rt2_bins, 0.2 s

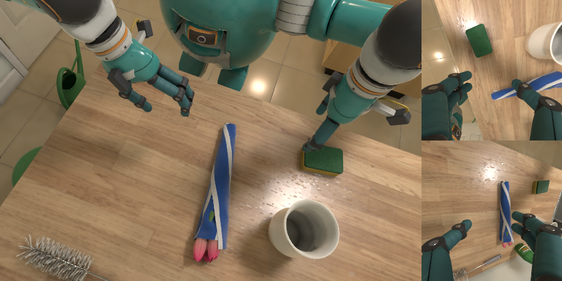R 472 72 176, -7 42 -90, -19 88 43, 70, tips 0 -44 146, 12 43 147, -12 43 147. L 390 354 182, 0 1 -100, 99 -17 0, 70, tips 0 44 145, 12 -42 147, -12 -43 147. Base. Camera 688 223 614, -39 -9 -92, -40 91 8

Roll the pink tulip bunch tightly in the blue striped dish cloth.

1 128 128 128 128 128 128 113 128 128 128 128 128 128 128 128 128 128 128 128 128 128 128 114 128 128 128 128 128 128 128 128 128 128 128 128
